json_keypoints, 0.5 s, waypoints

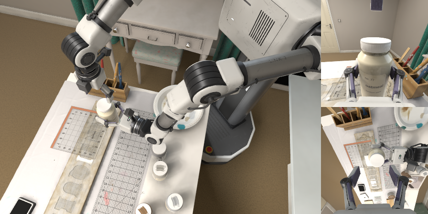R 679 -82 303, 0 0 -100, -60 80 0, 76. L 683 -85 180, 57 -82 0, -82 -57 0, 66. Camera 717 348 961, -26 -38 -89, -86 52 3
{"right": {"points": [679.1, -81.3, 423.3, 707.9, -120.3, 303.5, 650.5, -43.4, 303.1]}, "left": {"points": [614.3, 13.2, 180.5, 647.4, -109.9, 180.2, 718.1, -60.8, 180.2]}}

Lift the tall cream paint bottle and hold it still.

{"right": {"points": [678.8, -80.5, 423.6, 707.6, -119.6, 303.8, 650.2, -42.7, 303.4]}, "left": {"points": [618.4, 5.6, 182.1, 656.2, -114.5, 182.0, 718.5, -70.7, 181.9]}}
